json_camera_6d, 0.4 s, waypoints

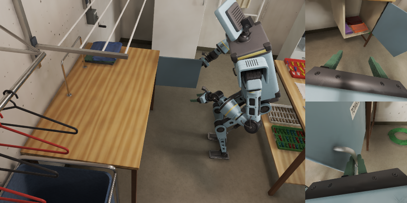R 432 -333 2386, -79 58 21, -31 -67 67, 10. L 334 -29 1887, -63 4 78, 67 -48 57, 80. Base. Camera 1994, 6 -72 -69
{"right": {"position": [0.432, -0.333, 2.386], "rotation": [-0.528, -0.466, -0.710, -0.314, -0.670, 0.673], "gripper": 0.010}, "left": {"position": [0.334, -0.029, 1.887], "rotation": [-0.395, -0.877, -0.275, 0.668, -0.479, 0.569], "gripper": 0.080}, "base": [0.000, 0.000, 0.000]}

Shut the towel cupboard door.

{"right": {"position": [0.426, -0.272, 2.322], "rotation": [-0.525, -0.480, -0.703, -0.311, -0.661, 0.683], "gripper": 0.008}, "left": {"position": [0.333, -0.029, 1.887], "rotation": [-0.387, -0.880, -0.277, 0.673, -0.475, 0.567], "gripper": 0.080}, "base": [0.000, 0.000, 0.000]}
